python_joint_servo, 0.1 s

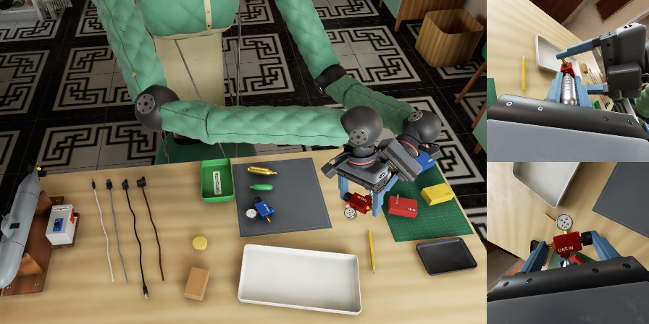R joints 64 -6 -62 65 -139 91 122, 900 273 130, 28 8 -96, -85 -44 -28, 82. L joints 24 23 2 92 -100 72 165, 885 316 143, 52 -79 -31, -55 -59 59, 21. Torso joints 696. Camera 1373 -118 920, -64 15 -76, 24 97 -2
right.servo_j([1.117, -0.100, -1.084, 1.138, -2.430, 1.585, 2.121])
right.gripper.move(0.082)
left.servo_j([0.416, 0.397, 0.040, 1.612, -1.740, 1.251, 2.874])
left.gripper.move(0.021)
torso.move(0.696)

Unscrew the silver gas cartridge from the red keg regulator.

right.servo_j([1.118, -0.099, -1.085, 1.137, -2.433, 1.587, 2.124])
right.gripper.move(0.072)
left.servo_j([0.415, 0.399, 0.041, 1.613, -1.740, 1.251, 2.869])
left.gripper.move(0.036)
